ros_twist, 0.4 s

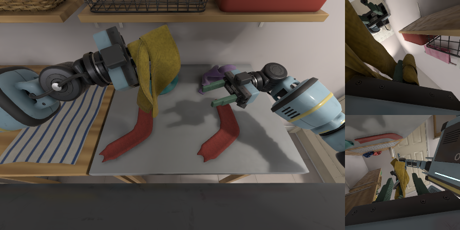R 465 -116 165, -32 95 -5, -95 -32 0, 51. L 467 20 315, 30 -94 18, 69 34 63, 3. Base. Head 0 56. Camera 190 0 467, 56 0 -83, 0 -100 0

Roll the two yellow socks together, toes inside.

right_twist: {linear: {x: 0.000, y: 0.000, z: 0.000}, angular: {x: 0.00, y: 0.00, z: 0.00}}
right_gripper: {position: 0.051}
left_twist: {linear: {x: 0.001, y: 0.001, z: 0.001}, angular: {x: 0.52, y: -1.63, z: 0.32}}
left_gripper: {position: 0.006}
cmd_vel: {linear: {x: 0.000, y: 0.000}, angular: {z: 0.000}}
head: {pan: 0.00, tilt: 0.00}
